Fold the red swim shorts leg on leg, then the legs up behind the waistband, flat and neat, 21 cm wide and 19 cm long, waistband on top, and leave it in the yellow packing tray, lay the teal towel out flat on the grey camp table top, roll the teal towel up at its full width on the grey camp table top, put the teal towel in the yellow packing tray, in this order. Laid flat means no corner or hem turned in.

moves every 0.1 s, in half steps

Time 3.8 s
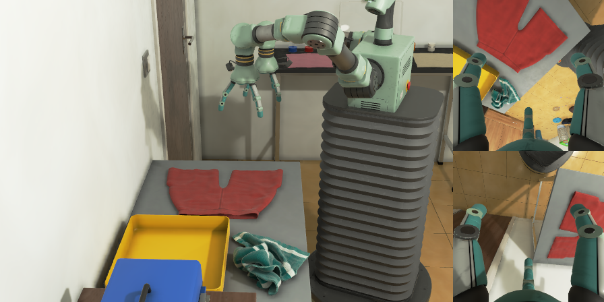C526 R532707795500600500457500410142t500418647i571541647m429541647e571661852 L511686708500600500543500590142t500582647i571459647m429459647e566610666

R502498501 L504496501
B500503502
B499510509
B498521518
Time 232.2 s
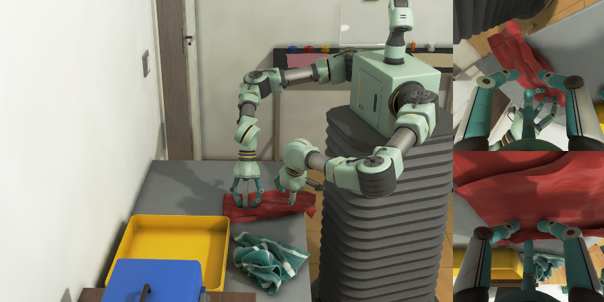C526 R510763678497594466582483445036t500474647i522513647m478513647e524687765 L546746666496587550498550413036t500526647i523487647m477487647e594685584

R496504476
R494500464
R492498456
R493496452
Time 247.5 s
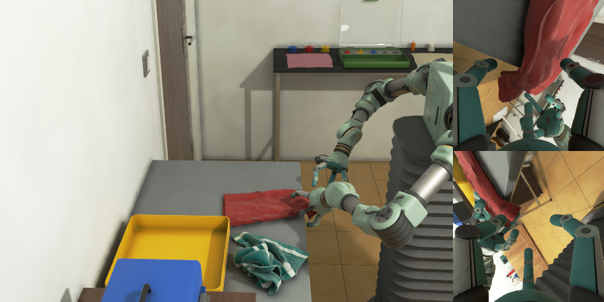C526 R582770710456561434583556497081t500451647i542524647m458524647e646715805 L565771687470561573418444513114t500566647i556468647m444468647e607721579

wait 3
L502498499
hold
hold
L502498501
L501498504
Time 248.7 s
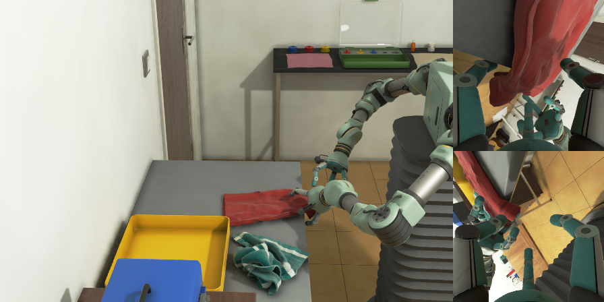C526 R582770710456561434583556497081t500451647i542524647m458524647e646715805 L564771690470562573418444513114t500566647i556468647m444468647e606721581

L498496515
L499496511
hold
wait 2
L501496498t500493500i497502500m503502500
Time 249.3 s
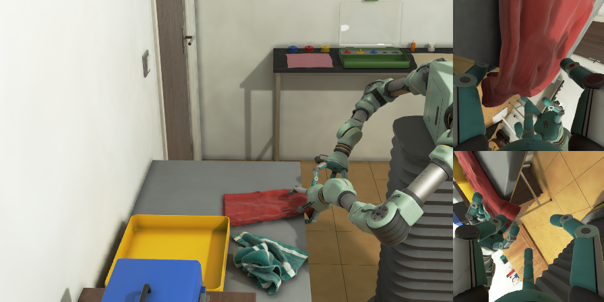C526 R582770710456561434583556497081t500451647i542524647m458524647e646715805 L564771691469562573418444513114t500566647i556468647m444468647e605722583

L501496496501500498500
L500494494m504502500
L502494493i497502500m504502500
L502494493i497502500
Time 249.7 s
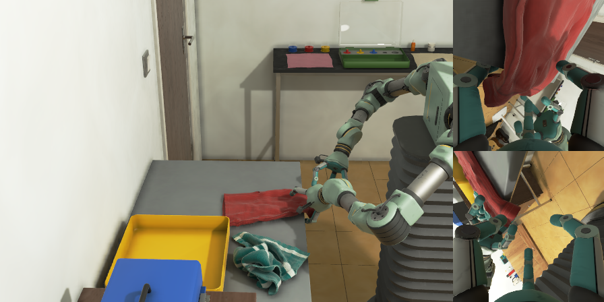C526 R582770710456561434583556497081t500451647i542524647m458524647e646715805 L564770691470562573418445513104t500559647i553470647m448470647e605721583

L502494493i497502500m504502500
Lt500498500i497502500m504502500
L502494493t500497500i497502500m504502500
Lt500497500i496502500m504502500
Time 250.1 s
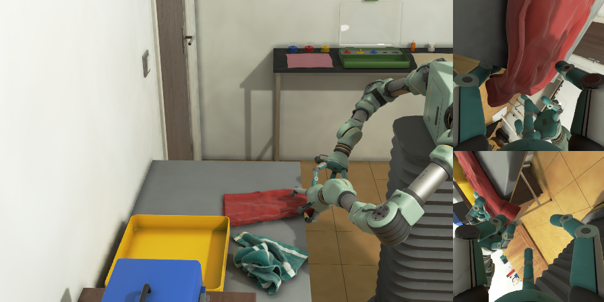C526 R582770710456561434583556497081t500451647i542524647m458524647e646715805 L564770690470562573418445513096t500557647i549472647m452472647e605721582

L502494493t500497500m504502500
L500494494t500497500i496502500m504502500
L500494494t500497500i496502500m504502500
L500494494t500497500m504502500
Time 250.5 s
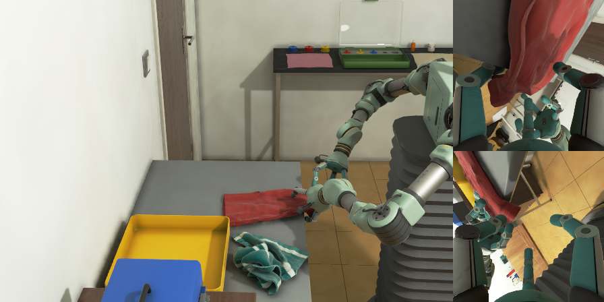C526 R582770710456561434583556497081t500451647i542524647m458524647e646715805 L563769689470562573418445513088t500554647i545474647m456475647e605720581

L502494493i496502500m504503500
L502494493t500497500i496502500m504503500
L502496493t500496500i496502500m504503500
L502496493t500495500i496503500m504502500
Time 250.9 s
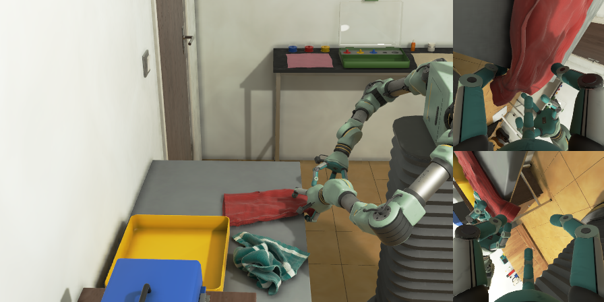C526 R582770710456561434583556497081t500451647i542524647m458524647e646715805 L563769688470562573418445513079t500550647i541476647m461478647e606720580

L502496493t500495500i496503500m505502500
L500494494t500495500i496503500m505502500
L500494494t500495500i495502500m505503500
L500494494t500495500i495502500m505503500
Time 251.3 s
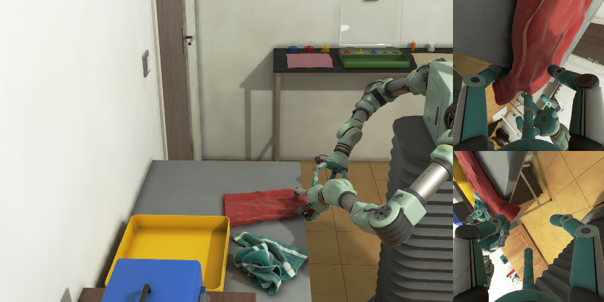C526 R582770710456561434583556497081t500451647i542524647m458524647e646715805 L563768687470562573418445513067t500544647i536479647m466480647e606719579

L502494493t500495500i495503500m505503500
L502494493t500495500i495503500m505503500
L502494493t500495500i495503500m505503500
L502496493t500494500i495503500m505503500
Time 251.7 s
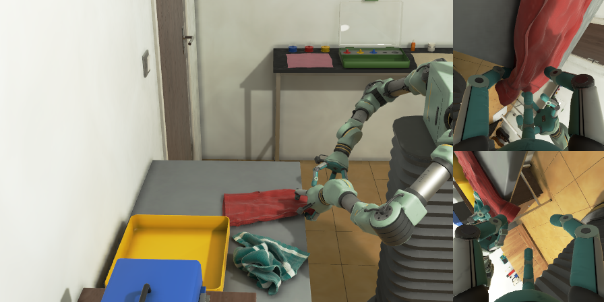C526 R582770710456561434583556497081t500451647i542524647m458524647e646715805 L563768685470562573418445513054t500538647i531482647m472483647e606719578

L504496493t500494500i495503500m505503500
L504496493t500494500i495503500m505503500
L504494493t500494500i495503500m505503500
L504494493t500494500i495503500m505503500
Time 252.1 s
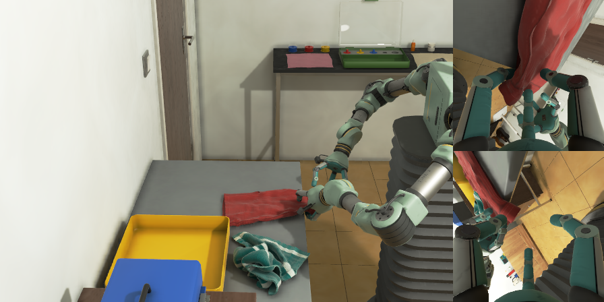C526 R582770710456561434583556497081t500451647i542524647m458524647e646715805 L563768684470562573418445513041t500530647i525485647m477487647e606718577

L504494493t500494500i495503500m505503500
L504496493t500494500i495503500m505503500e496492495
L504498493t500494500i494503500m505503500e496492495
L504498491t500494500i494503500m505503500
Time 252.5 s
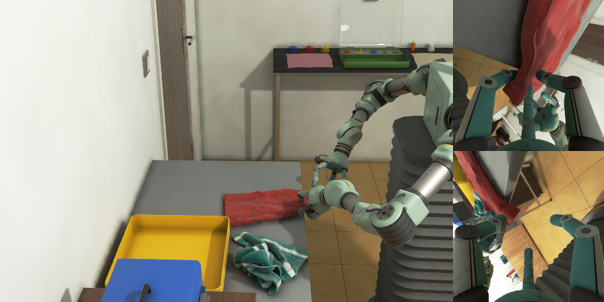C526 R582770710456561434583556497081t500451647i542524647m458524647e646715805 L564767683470561573418445513027t500523647i520488647m483490647e606717576

L504498491t500494500i494503500m505503500
L504496491t500494499i494504499m505503499
L504496493t500494499i494504499m505503499
L504496493t500495500i494504499m505503499
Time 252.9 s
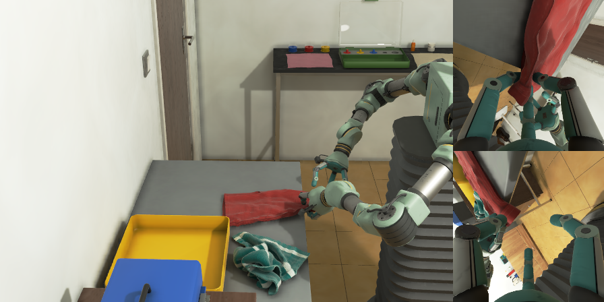C526 R582770710456561434583556497081t500451647i542524647m458524647e646715805 L564767682470562573418445513014t500516646i513492647m488493647e607716574

L504496493t500496500i495503500m504503500
Lt500496500i495503500m504503500
L503496495t500495500i494503500m505503500
Lt500495500i493503499m506503499
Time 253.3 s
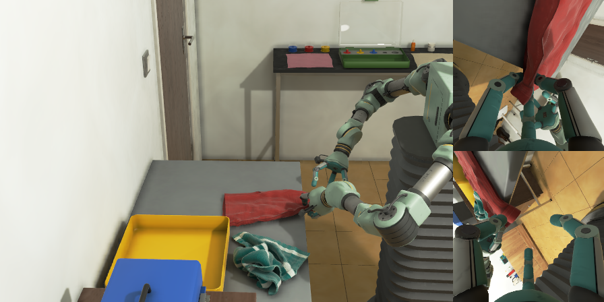C526 R582770710456561434583556497081t500451647i542524647m458524647e646715805 L564767681470562573418445513008t500513647i511494649m490495648e607716574

Lt500494500i492504499m507503499
Lt500492499i496502498
Lt500491496i487507493m512506494
Lt500479488i472516481m526515482
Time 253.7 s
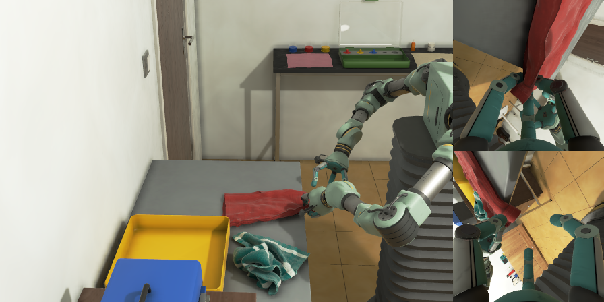C526 R582770710456561434583556497081t500451647i542524647m458524647e646715805 L564767681470562573418445513005t500510648i510494649m491495649e607716573

Lt500470479i462522467m537521467
Lt500468477i460523462m539522462
Lm539521463
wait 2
R498498494t500493500i506503500m494503500
R497500488
R495502481i505503500
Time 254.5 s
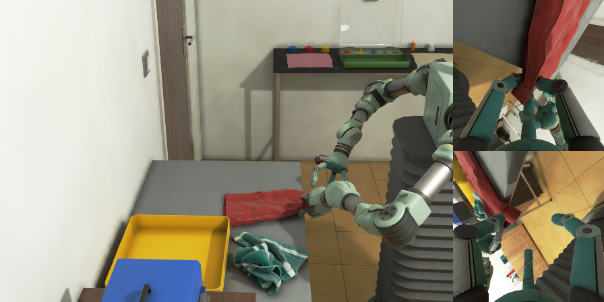C526 R582770710456561434583556497087t500448647i545525647m456526647e646715805 L564767681470561573418445513003t500509648i509495649m492496648e607716573

R493504473
R490504470
R485504467
R481502468502500499500e466510474
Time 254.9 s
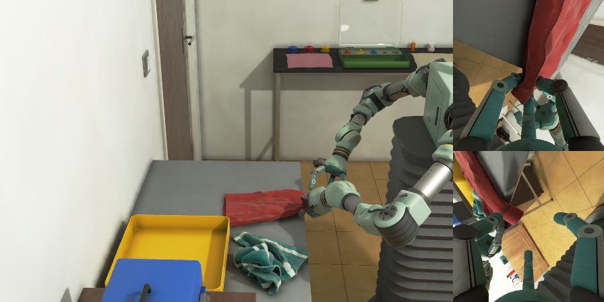C526 R580771705456561434583556497094t500445647i548527647m452527647e643719801 L564767681470561573418445513003t500509648i509495649m492496648e607716573

R479502468
R476500471
R476500471
R471498477
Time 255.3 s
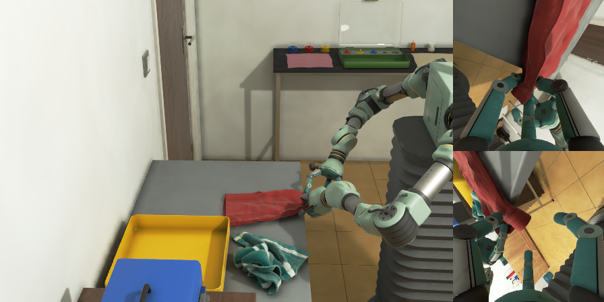C526 R576772699457562434583556498094t500445647i548527647m452527647e638720796 L564767680470561573418445513003t500509648i509495649m492496648e607716573

R470498479
R467496484
R468496488
R467496492
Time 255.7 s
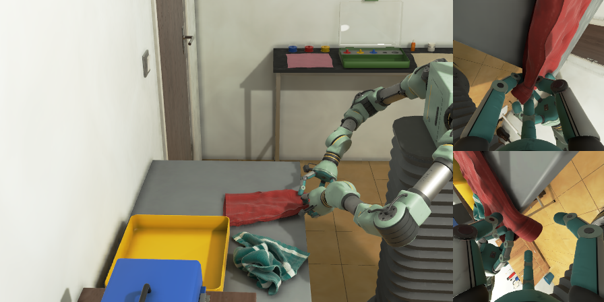C526 R570772696457562434583556498094t500445647i548527647m452527647e633721793 L564767680470561573418445513003t500509648i509495649m492496648e607716573

R470494496
R475494499
R483494498
R491496498
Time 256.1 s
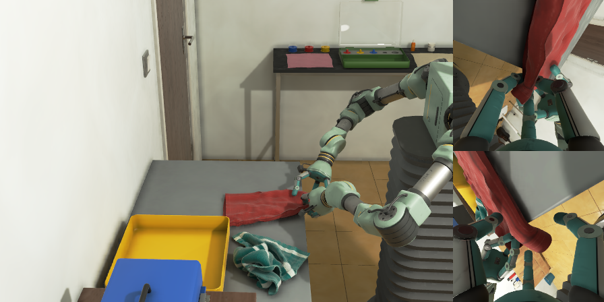C526 R565771696457562434583556498094t500445647i548527647m452527647e629720791 L564767680470561573418445513003t500509648i509495649m492496648e607716573

hold
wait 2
R502496501t500505500i496498500m504498500
R502494501498500501500
R503492503t500505500i496498500m504498500
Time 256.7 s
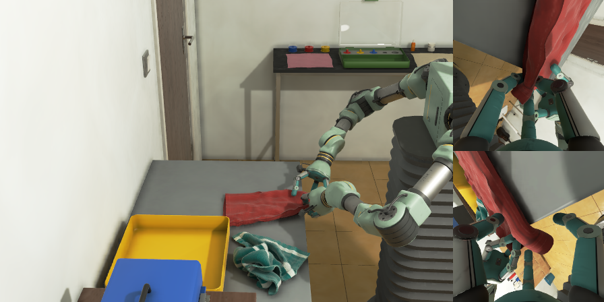C526 R564771696457562434583556498091t500447647i546527647m454527647e629719791 L564767680470561573418445513003t500509648i509495649m492496648e607716573

Rt500504500i496498500m504498500
R503492503t500504500i496498500m504498500
Rt500504500i496498500m504498500
R501492502t500505500i496497500m504497500
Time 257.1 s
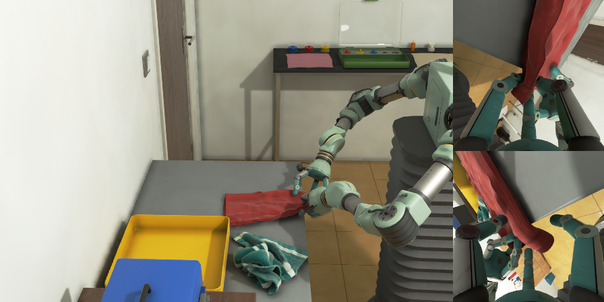C526 R564770696457561434583556497079t500453647i541524647m459524647e629719792 L564767680470561573418445513003t500509648i509495649m492496648e607716573

R502492501t500505500i496497500m504497500
R502492501t500505500i496497500m504497500
R503492503t500505500i495498500m505498500
Rt500505500i495498500m505498500
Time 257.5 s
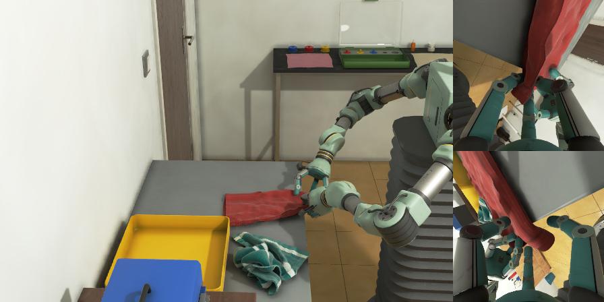C526 R564769697457561434583556497068t500459647i537521647m463521647e629718792 L564767680470561573418445513003t500509648i509495649m492496648e607716573

R503492503t500505500i495498500m505498500e492488502
R503492503t500506500i495497500m505497500
R504492505t500506500i495497500m505497500
R504494505t500506500i495497500m505497500
